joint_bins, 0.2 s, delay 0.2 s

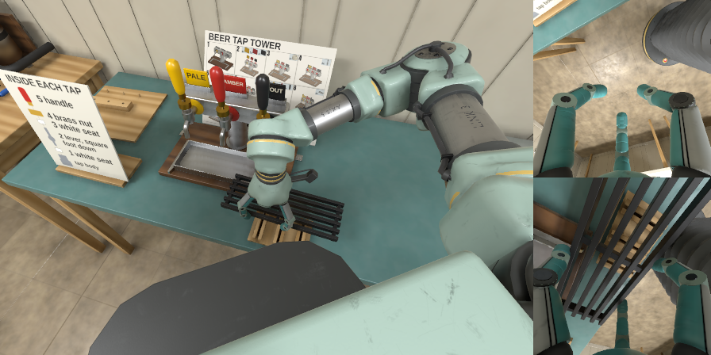R joints 84 34 -106 125 -133 92 103, 372 -127 103, 0 0 -100, -80 60 0, 111, tips 0 -84 145, 43 29 147, -48 28 148. L joints 138 66 -116 115 -108 123 -113, 377 360 389, 0 0 -100, -47 -88 0, 50, tips 0 33 147, 28 -17 146, -28 -17 147. Torso joints 388. Base. Head -19 54. Camera 95 -22 653, 55 -19 -81, -33 -95 0

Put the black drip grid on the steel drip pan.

128 127 128 127 129 128 127 173 128 128 128 128 128 128 128 128 128 128 128 128 128 128 128 128 89 128 128 128 128 128 128 128 128 128 128 128 128 128 128 128
